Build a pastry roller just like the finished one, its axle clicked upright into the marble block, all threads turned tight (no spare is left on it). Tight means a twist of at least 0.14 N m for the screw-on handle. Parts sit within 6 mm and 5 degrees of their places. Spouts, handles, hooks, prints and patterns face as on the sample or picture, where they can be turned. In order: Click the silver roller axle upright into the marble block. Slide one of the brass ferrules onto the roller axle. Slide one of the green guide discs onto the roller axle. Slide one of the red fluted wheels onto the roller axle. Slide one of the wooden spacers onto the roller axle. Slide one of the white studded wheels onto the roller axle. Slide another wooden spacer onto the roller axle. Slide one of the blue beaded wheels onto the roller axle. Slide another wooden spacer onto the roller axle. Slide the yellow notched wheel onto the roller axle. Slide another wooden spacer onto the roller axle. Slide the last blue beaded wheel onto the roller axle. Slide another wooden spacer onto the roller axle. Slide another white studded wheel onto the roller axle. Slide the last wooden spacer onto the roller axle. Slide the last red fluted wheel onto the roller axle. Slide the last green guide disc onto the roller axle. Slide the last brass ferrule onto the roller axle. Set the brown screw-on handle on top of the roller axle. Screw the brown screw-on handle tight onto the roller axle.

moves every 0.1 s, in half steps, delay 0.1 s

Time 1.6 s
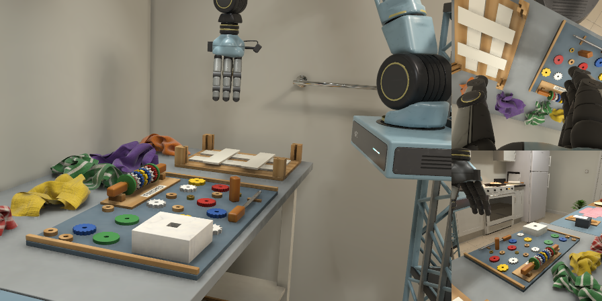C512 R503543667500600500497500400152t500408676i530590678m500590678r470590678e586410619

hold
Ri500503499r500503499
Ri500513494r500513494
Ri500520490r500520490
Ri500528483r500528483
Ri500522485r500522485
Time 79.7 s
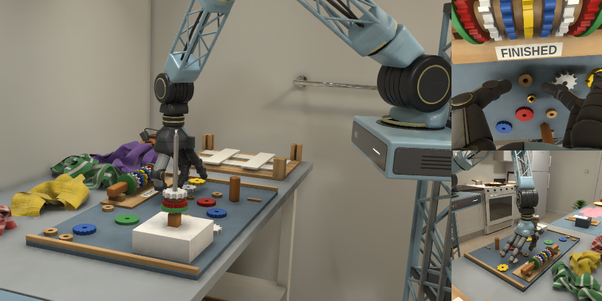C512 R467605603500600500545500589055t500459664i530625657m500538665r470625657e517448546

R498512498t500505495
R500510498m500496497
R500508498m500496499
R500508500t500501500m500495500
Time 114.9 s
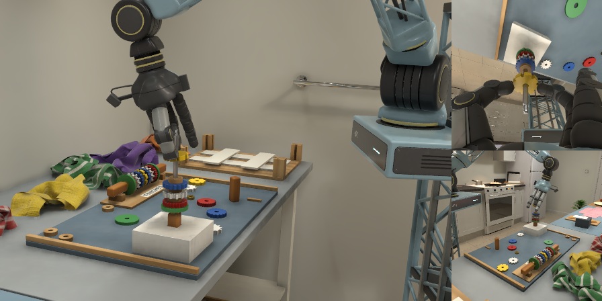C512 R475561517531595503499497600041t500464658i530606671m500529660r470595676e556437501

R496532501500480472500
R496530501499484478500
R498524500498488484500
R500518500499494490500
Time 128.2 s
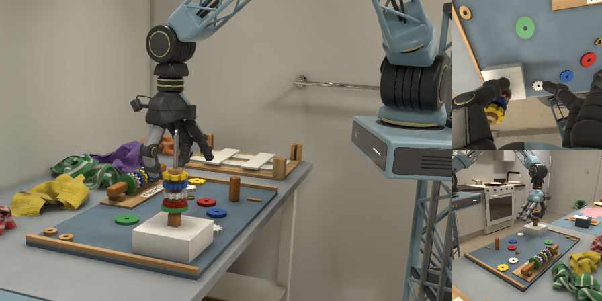C512 R472576542500600499553501585064t500454670i530625657m500541670r470624657e555439500

R563548564502530500500e486508502
R563550564502530500500e481508507
R563550564500530500500e476508513
R563548564500530500500
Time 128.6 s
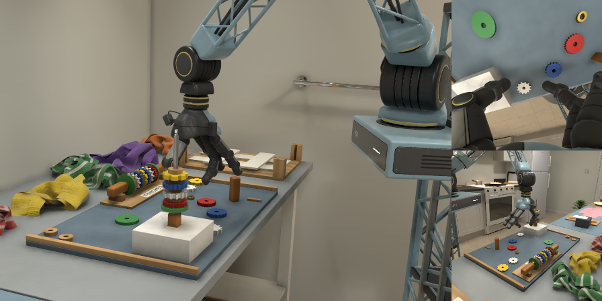C512 R485587556500600500571500571062t500456669i530625657m500541670r470624657e552439502

R561548562502530500500
R549550550502524498500
R535550535500516498500
R517542520500508500500
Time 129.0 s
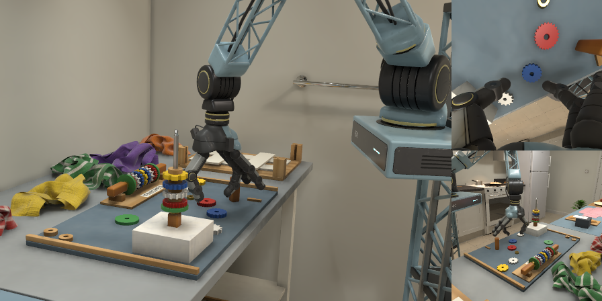C512 R497599569500600500584500555062t500456669i530625657m500541670r470624657e543443508

R507532509
R502518502
hold
hold
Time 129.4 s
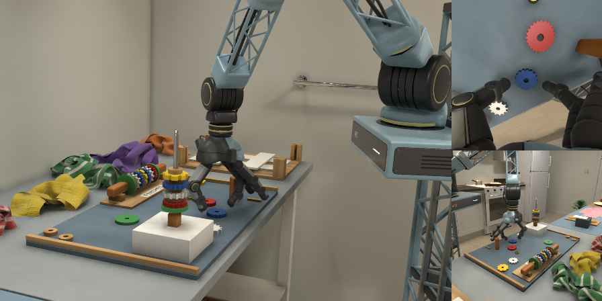C512 R499604570500600500585500553062t500456669i530625657m500541670r470624657e539445509

hold
R498512498t500502497m500498497e493514491
R497524496t500505492m500495492
R500526498
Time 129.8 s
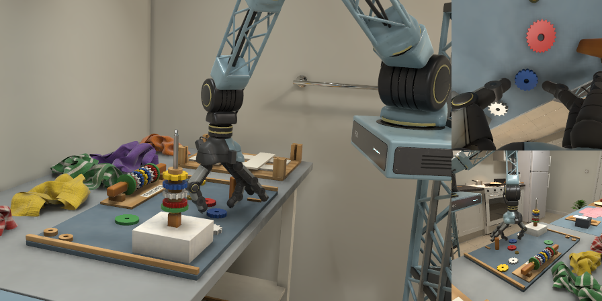C512 R498605570500600500584500554059t500457667i530625657m500540669r470624657e539446508

R500518500m500496493
R502510502t500502497m500495496
R500508500t500501498m500495498
Rt500501498m500496500
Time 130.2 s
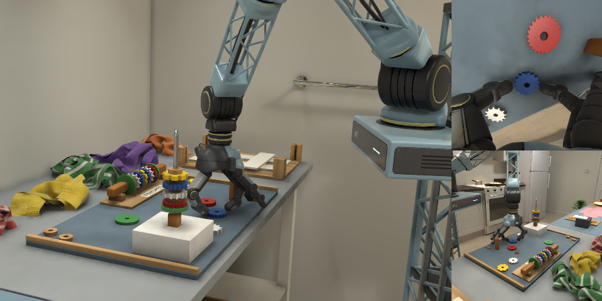C512 R498609569500600500584500554048t500462660i530625657m500533660r470624657e536449508

Rt500502499m500499500
Rt500503500m500501500
Rt500504500m500501500
hold
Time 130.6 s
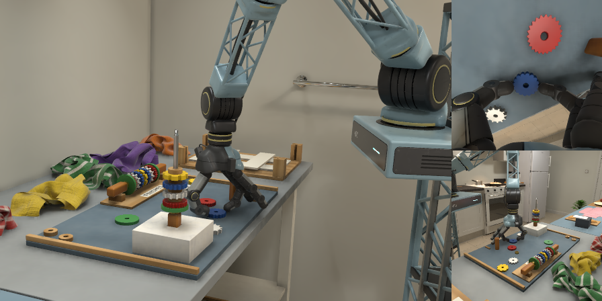C512 R498609569500600500584500554044t500465658i530625657m500532660r470624657e536449508

R500498500t500499501i500499501m500496499r500500501
R500494500t500500501i500495504m500493498r500496504
R502492500i500493506r500493506
R502488502t500504498i500493506m500493498r500493506
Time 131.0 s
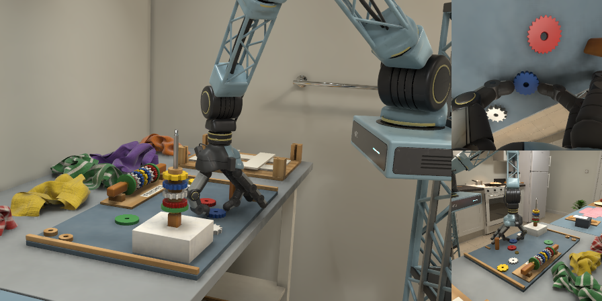C512 R498608569500600500584500554041t500465659i530622659m500530659r470623659e536449508

R500482500t500505497i500492506r500492506
R498470498t500506497i500492506m500493498r500492506
R497456494500498500500i500492506m500492497r500492506
R494436485500492500500i500492505m500491497r500492505e551464487
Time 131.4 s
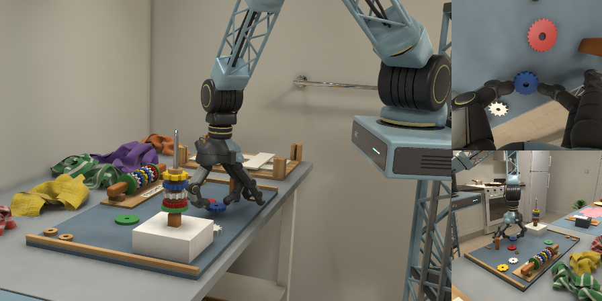C512 R498603569500600500584500554041t500465658i530613667m500530660r470613666e539446508

R488420469500486500500i500493505r500492505
R482412458500480498500
R477412453500476498500i500495503r500493504
R477414451500474500500i500500499r500494503e573462486
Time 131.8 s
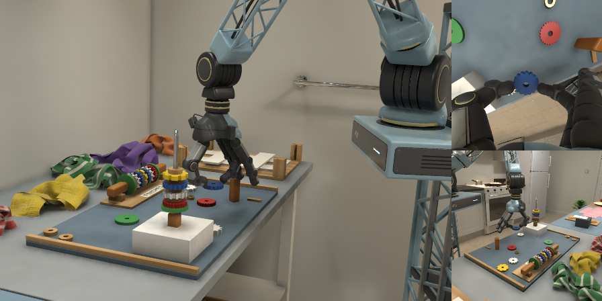C512 R495586562500600500578500563041t500465658i530606672m500530660r470605672e552436506

R477414449500474500500
R478414446500476500500i500499500r500496502
R477414449500476500500i500494503r500496502
R477412449500474500500i500492504
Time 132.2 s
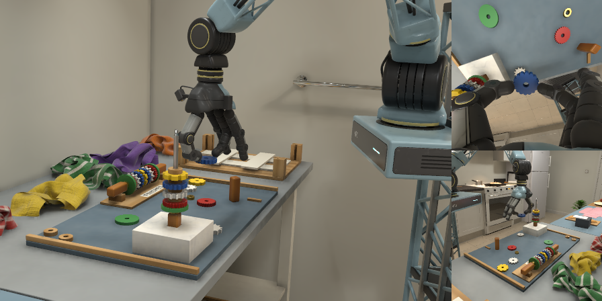C512 R491568551499600500565500576041t500465658i530604672m500530660r470599675e567428504

R477414449500474498500
R477414449500474498500i500495502r500498500e545480506
R476416447500474500500
R474424443500474500500
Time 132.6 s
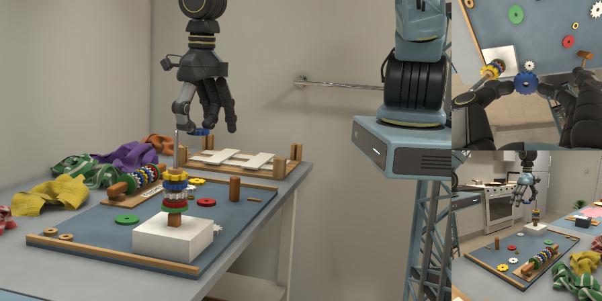C512 R486549540500600500549500587041t500465658i530596676m500530660r470595676e579422506

R471440437500476500500
R468468428500476498500
R467492422500476498500
R471508435498482500500
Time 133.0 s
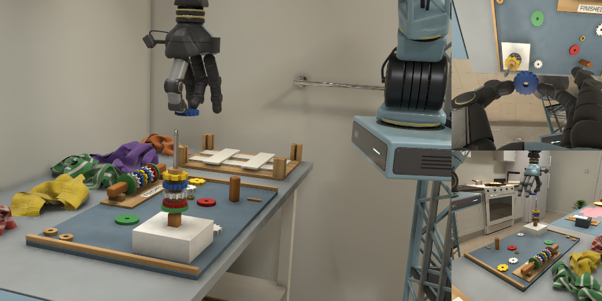C512 R479539524500600501530499595041t500465658i530595676m500530660r470595676e582422505

R477514453498486500500
R488518475
R494520489
R500512498
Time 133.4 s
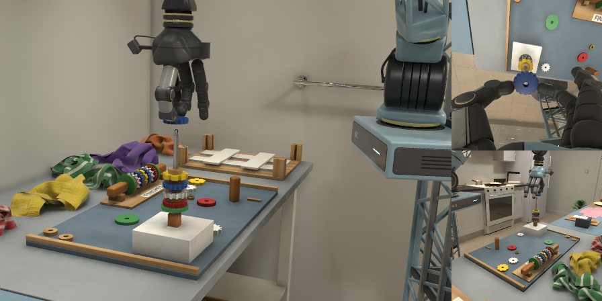C512 R476542517501600501524499597041t500465658i530595676m500530660r470595676e580424503

hold
hold
R502504500
R506506499
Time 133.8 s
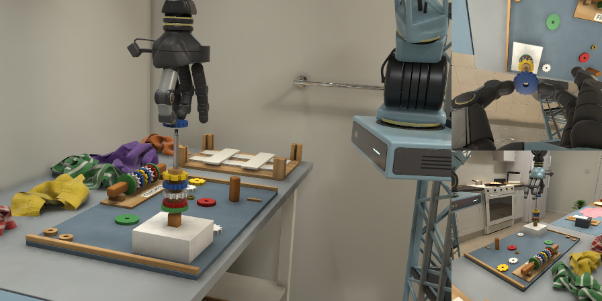C512 R476543517500600500524500597041t500465658i530595676m500530660r470595676e579425502

R504512499e501504492
R502518500e496508488
R500526500
R500532500
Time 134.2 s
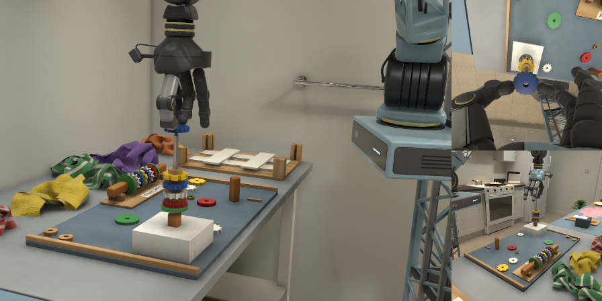C512 R476546517500600500524500597041t500465658i530595676m500530660r470595676e579425501

R500544502500504502500
R500556502500508502500
R500560500500512500500
R500556500500512500500
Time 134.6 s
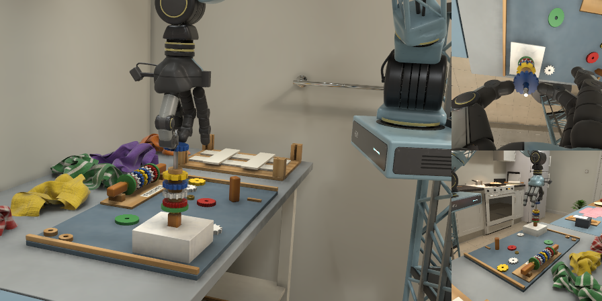C512 R476557517500600500528500596041t500465658i530595676m500530660r470595676e576429498

R500544500500508500500e483524482
R500528502e490516487
R500512500
hold
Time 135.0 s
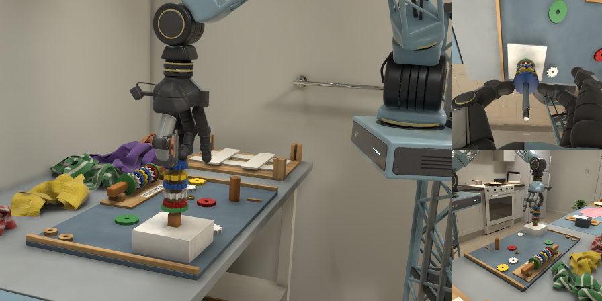C512 R476565517500600500533500594041t500465658i530595676m500530660r470595676e571434494

R500500500
hold
Rt500504498m500493497
Rt500501499m500498499
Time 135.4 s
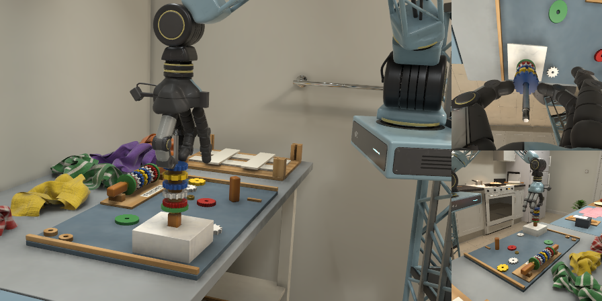C512 R476565517500600500533500594041t500465658i530595676m500530660r470595676e571434494

R500498500t500500501m500501500
Rt500499501
R498496502t500499502m500502500
R481492509t500496506i500511494m500506503r500511495
R460488514t500495506i500517491m500507504r500516491
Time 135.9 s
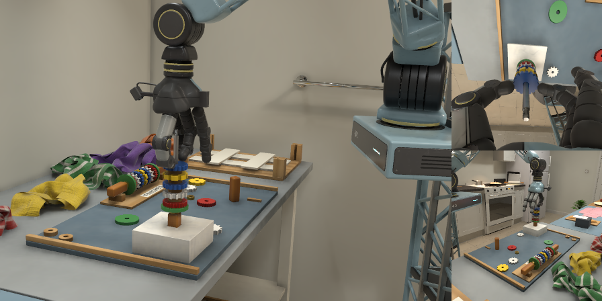C512 R476565517500600500533500594043t500464659i530595676m500531660r470595676e571434494

R434492521500506500500t500496504i500517490r500520488
R416500524500514500500t500499500i500515490m500503502r500519487
R408522521498524500500t500501497i500513490m500501501r500514490e422560491
R407544515498532500500t500501497i500510492r500508494
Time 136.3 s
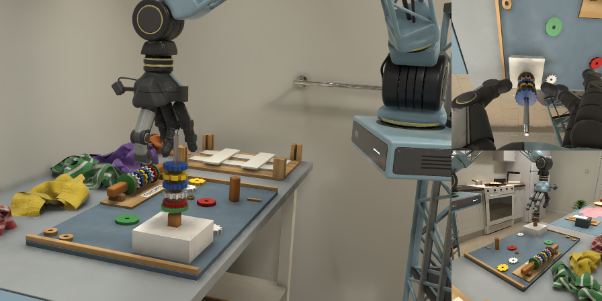C512 R463563521500600501537499593054t500460665i530613666m500537664r470615664e562439495

R409558513500536502500t500500498i500507495r500504497
R411560512500536502500r500502498
R411560510498536502500
R409562511498538502500
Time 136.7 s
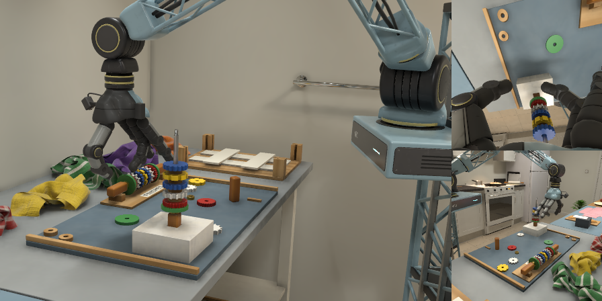C512 R444574524501600501559499580054t500461662i530624657m500538665r470625657e543456493

R409562513498538502500e429590510
R411560512501538504500r500503497
R411560510501536504500r500503497
R413560510498536502500r500503497
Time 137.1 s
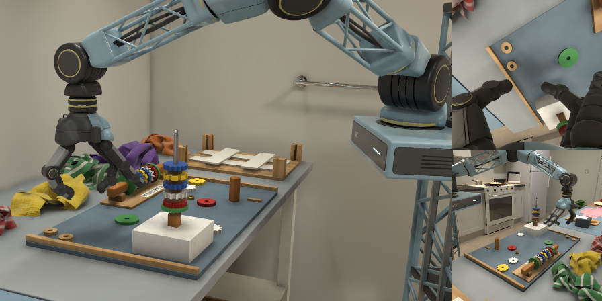C512 R424587526501600501579499561054t500461662i530624657m500538665r470620662e527475496

R425562511498532502500r500503497
R443560508499524504500r500503497
R468548502499512504500r500503497
R488536500
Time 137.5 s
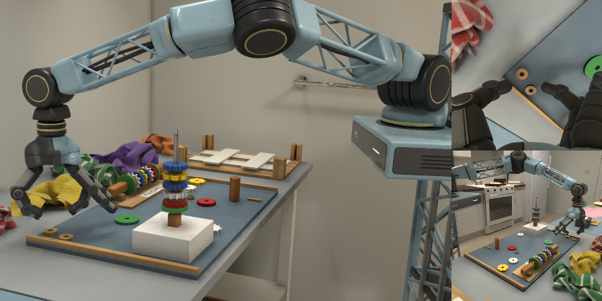C512 R408600528501600501591499541054t500460662i530624657m500538665r470617664e514492504

R498518498498502502500r500505496
Re501508494
hold
R500500500r500505496
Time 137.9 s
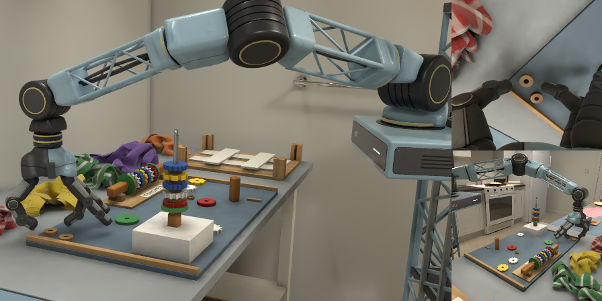C512 R407605528500600500592500539054t500460662i530624657m500538665r470619662e513496504

Rt500502497m500498497r500505496
R500504500t500505496m500495496
R500508500m500495496
R500510500m500496498
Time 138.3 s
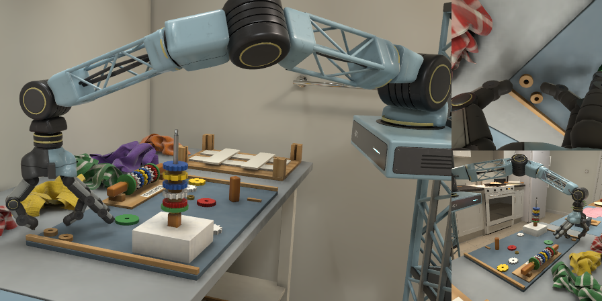C512 R407606528500600500592500539049t500462660i530624657m500535662r470623658e513497504

R500508500m500497499
R500508500t500501500m500495500
R500508500t500502500m500495500
R500508500m500495500
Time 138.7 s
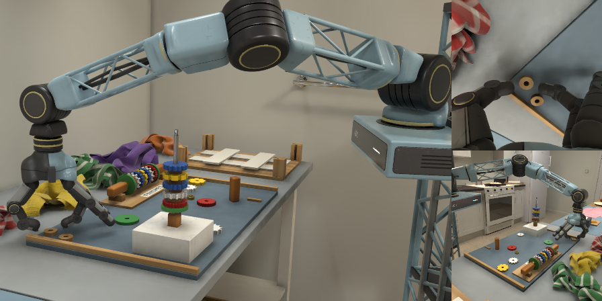C512 R407608528500600500592500539042t500465658i530624657m500531660r470625657e512498504

Rt500505500m500495500
R500504502t500506500m500495500
R500504502m500495500
R500506500t500504500m500495500
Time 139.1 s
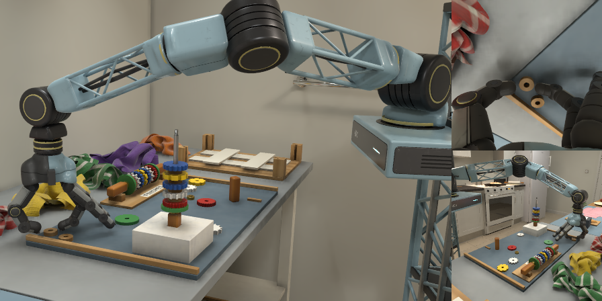C512 R407609528500600500592500539032t500469658i530624657m500524660r470625657e512498504

Rt500503500m500495500
R502502500t500504500m500495500
Rt500499500m500499500
R500500502t500501499i500499501m500497498r500497502
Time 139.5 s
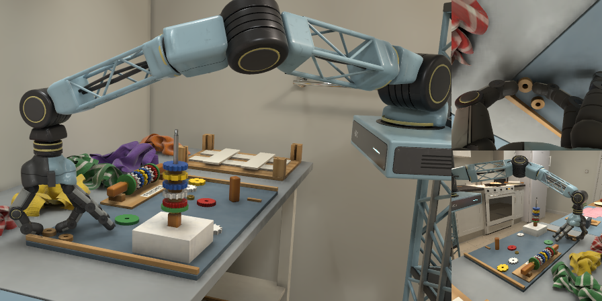C512 R407610528500600500592500539023t500473658i530624657m500520660r470625657e512499504

R500498500t500502498i500494505m500496497r500493506
R500494500i500492507r500493506
R500490500t500504499i500492506m500496499r500492506
R500488500i500492506r500492506
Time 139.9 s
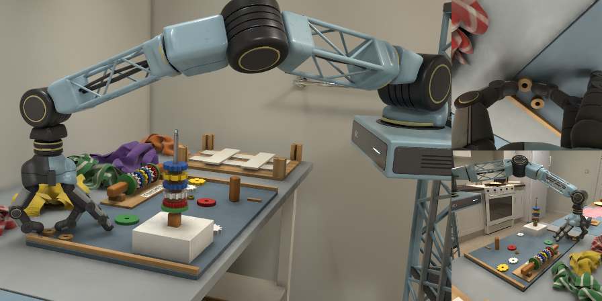C512 R407609528500600500592500539022t500473657i530620661m500518659r470619661e512498504

R500482500i500493505m500496499r500492506
R502468500500498500500i500492505m500495498r500492505
R508454499500496500500t500504499i500493504m500494498r500492505
R528436496500490500500i500494504r500494504
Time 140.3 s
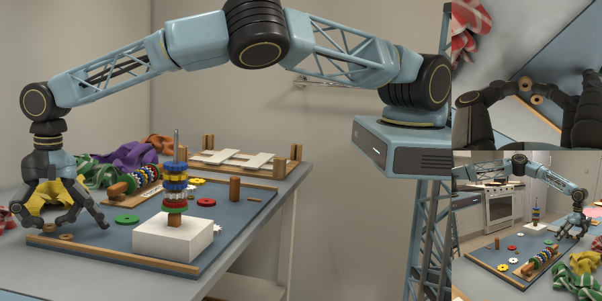C512 R407605528500600500592500539021t500474658i530611668m500518660r470610668e513496504

R548424493502482500500i500494503r500494503e544432470
R563418491502476500500e556422466
R571422488500472498500e562418469
R575422489500470498500i500498501r500498501e565416475
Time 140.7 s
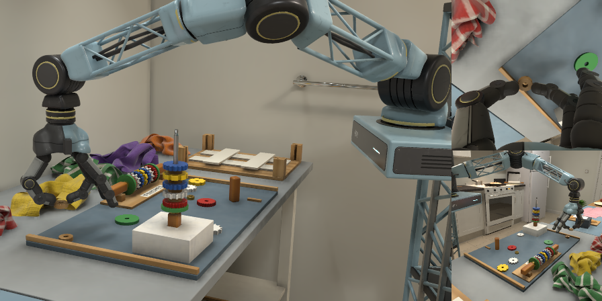C512 R416590526499600500586501550021t500474658i530602673m500518660r470602673e522481499

R575422488502470498500e568416478
R575422488502470498500e568418484
R575424488502470498500e569420490
R575424489500470498500e572424496
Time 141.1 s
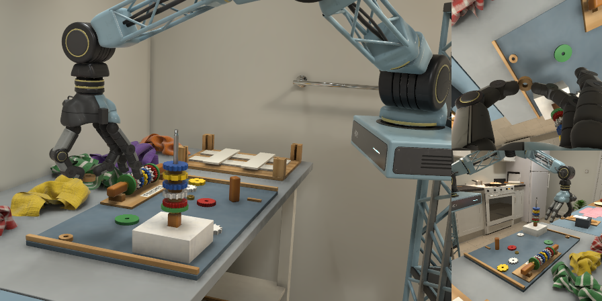C512 R432573524499600500573501568021t500474658i530601673m500518660r470600674e536463494

R575422488500470498500
R575422488502470498500
R575422488502470498500
R575422488502472498500
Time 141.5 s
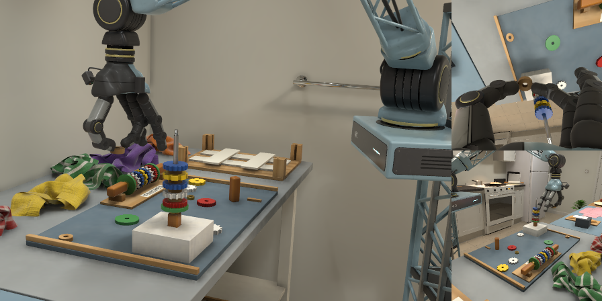C512 R448557521499600500556501583021t500474658i530600674m500518660r470600674e553446495

R575426488502472498500
R577436487502470498500e578438521
R577452487499472496500e574446522
R567480489500476498500
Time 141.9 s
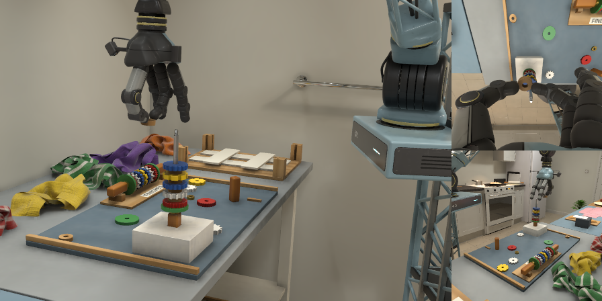C512 R464542519499600500537500593021t500474658i530600674m500518660r470600674e571430499

R552508493502482498500
R532522496502490498500
R514524496
R504514499
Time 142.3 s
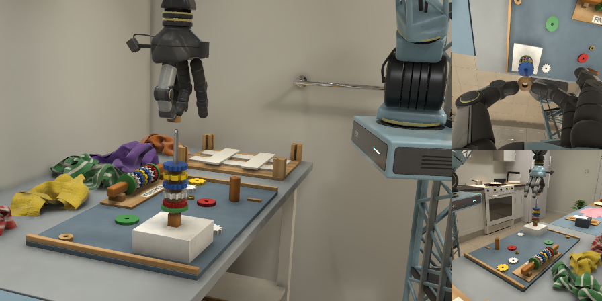C512 R475541517499600500524500597021t500474658i530600674m500518660r470600674e580424502

hold
hold
hold
R502502502
R505504503
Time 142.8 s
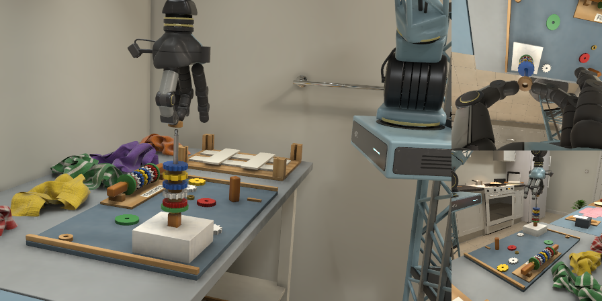C512 R476543517500600500524500597021t500474658i530600674m500518660r470600674e579425502

R503504504
R500504502
R500508500
R500516500
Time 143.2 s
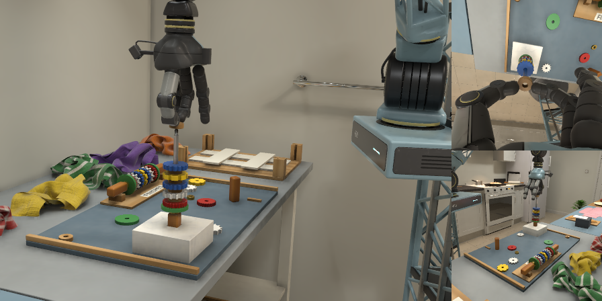C512 R476544517500600500524500597021t500474658i530600674m500518660r470600674e579425502

R500522502
R500528502
R500540502
R500550500
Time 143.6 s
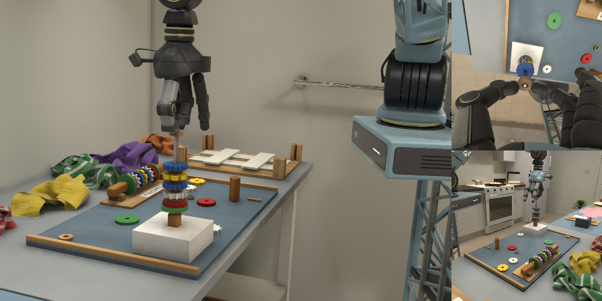C512 R476549518500600500524500597021t500474658i530600674m500518660r470600674e578426501

R500552500e479522483
R500548500e481522482
R500538500
R500524502
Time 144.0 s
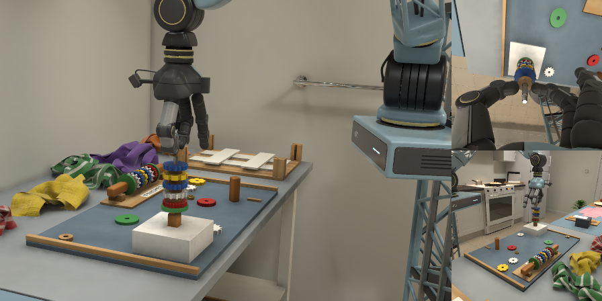C512 R476559517500600500524500597021t500474658i530600674m500518660r470600674e573431497

R502510502
hold
R500500500
hold
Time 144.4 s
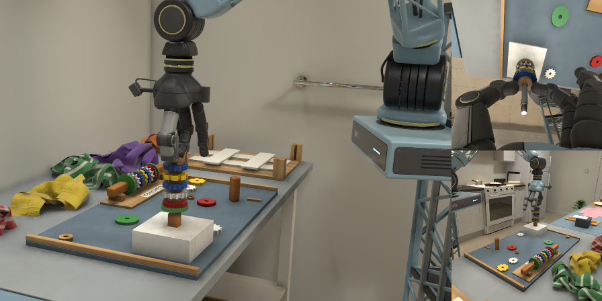C512 R476563518500600500524500597021t500474658i530600674m500518660r470600674e572432497

Rt500503499m500496499
Rt500501500m500499500
R500498500t500499500m500501500
hold
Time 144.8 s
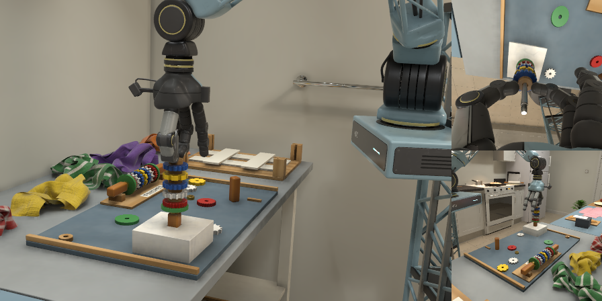C512 R476563518500600500524500597021t500474658i530600674m500518660r470600674e572432497

R504498499t500498500m500502500
R522494495t500497500i500511494m500506500r500511494
R545490490t500494500i500516490m500509500r500516490
R574482482t500491501i500516489m500511500r500516490
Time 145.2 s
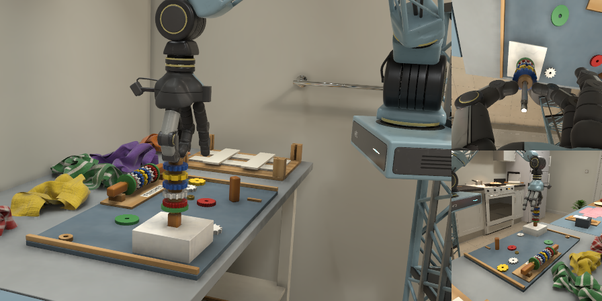C512 R478562517500600500524500597025t500472658i530603673m500520660r470602673e574431497

R594478477t500490503i500514490m500512500r500514489e587458514
R602478478500498500500t500489509i500510492m500512506r500510492e592458520
R597484486500496500500t500489512m500511510r500507494e583462527
R582508511500488498500t500493509
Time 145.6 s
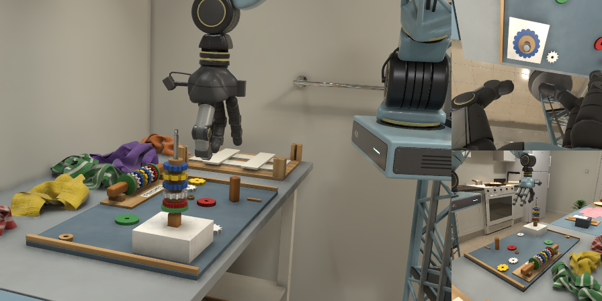C512 R496558513499600500524500597049t500462662i530622660m500534662r470620660e591422501

R566532535500478498500t500498503
R548554556502472498500t500498500i500501499r500501499
R536566568502468498500t500500499e461494524
R521568566500468500500t500501498e447508509
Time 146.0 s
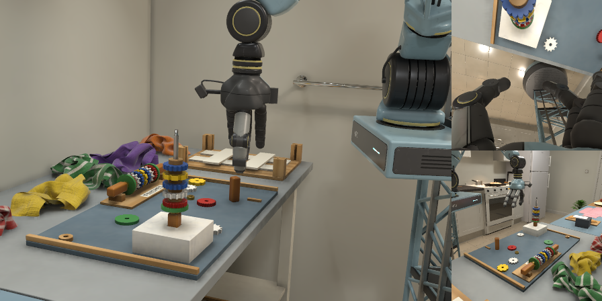C512 R511564519500600500510500600063t500455670i530624657m500542670r470624657e596416508

R506564558500468500500e438512505
R487562550500468500500e427528486
R470566545500468500500e420550461
R455564537502470500500e416558459
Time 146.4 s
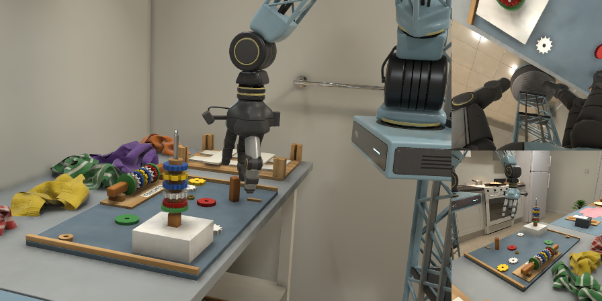C512 R513578532500600500485500599062t500456669i530624657m500542670r470624657e582419509

R446560532502470500500e411552482
R441558528500472500500e409546503
R445560524498476502500e414544508
R454560519498480502500e424542509
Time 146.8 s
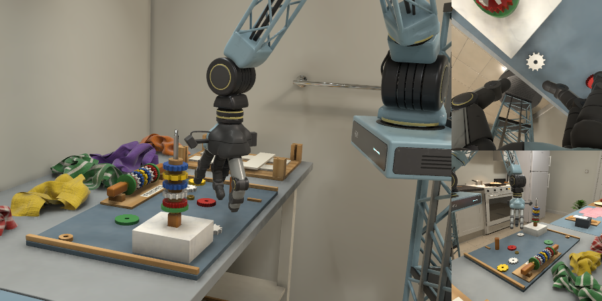C512 R502592539501600500463500593062t500456668i530625657m500541670r470624657e563431504

R473550512500488502500e445534508
R491538505
R498518498
hold
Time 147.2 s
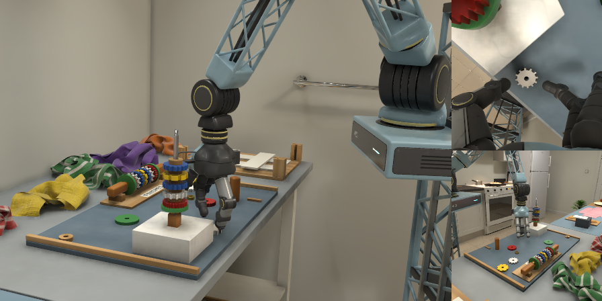C512 R495603541500600500454500589062t500456668i530625657m500542670r470624657e550439505

R500498500
hold
hold
R500502500
